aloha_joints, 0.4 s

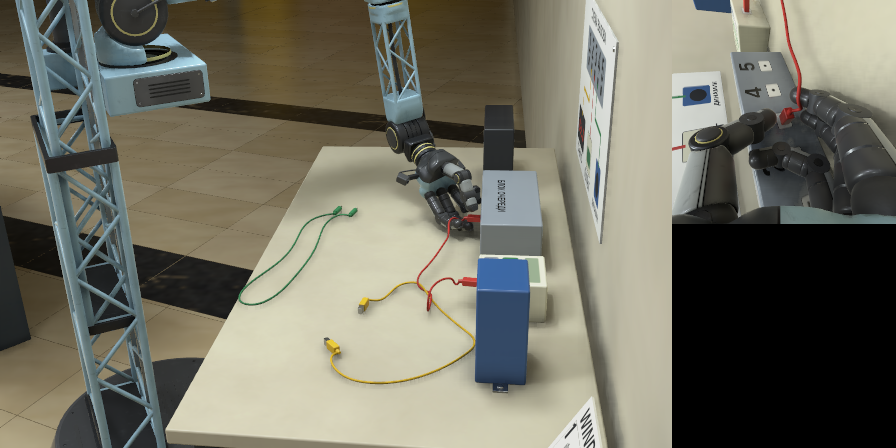R joints 5 73 -3 100 -95 64 -5, 659 -325 835, 5 -92 -39, 2 39 -92, 30, tips 0 -22 172, 30 15 178, 0 32 180, -30 -27 135. Torso joints 652. Base. Camera -224 -1783 1579, 33 85 -41, 92 -39 -5
[0.079, 1.279, -0.047, 1.741, -1.663, 1.113, -0.088, 0.20, 0.000, -0.022, 0.172, 0.030, 0.015, 0.178, 0.000, 0.032, 0.180, -0.030, -0.027, 0.135, 0.652, 0.000, 0.000, 0.000]

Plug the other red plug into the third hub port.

[0.080, 1.279, -0.047, 1.741, -1.662, 1.113, -0.089, 0.17, 0.000, -0.019, 0.176, 0.030, 0.014, 0.178, 0.000, 0.030, 0.179, -0.030, -0.027, 0.135, 0.652, 0.000, 0.000, 0.000]
